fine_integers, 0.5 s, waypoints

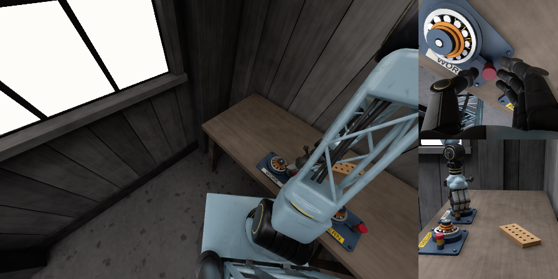R 356 -253 935, 0 0 -100, -14 -99 0, 40, tips 0 -33 176, 30 30 178, 0 30 178, -30 30 178. Base. Camera 13 209 1690, 58 5 -81, 9 -100 0
35564,-25292,93547,31325,-2125,-3,3959,0,-3301,17585,3034,3001,17824,0,2988,17806,-3034,3048,17841,0,0,0

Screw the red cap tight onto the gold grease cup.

35473,-25323,93620,27693,14730,15,3924,0,-3284,17603,3034,2992,17830,0,2975,17812,-3034,3037,17847,-1,-1,-2
